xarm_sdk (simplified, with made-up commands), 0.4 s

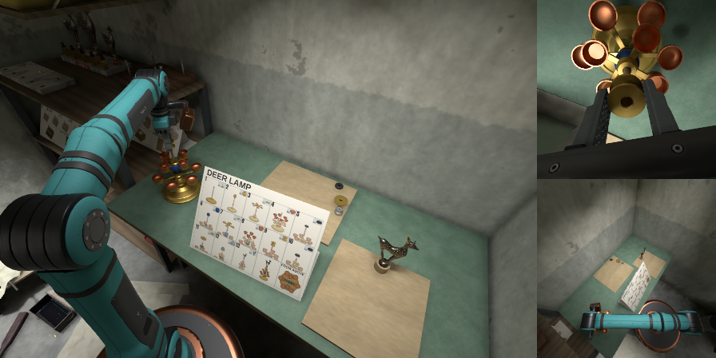R 616 165 248, 0 0 -100, 90 44 0, 35. Camera -76 -372 805, 72 16 -67, 24 -97 2
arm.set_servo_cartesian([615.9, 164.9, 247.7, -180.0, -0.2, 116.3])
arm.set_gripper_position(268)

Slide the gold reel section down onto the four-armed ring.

arm.set_servo_cartesian([616.1, 165.1, 235.9, -180.1, -0.2, 116.2])
arm.set_gripper_position(184)
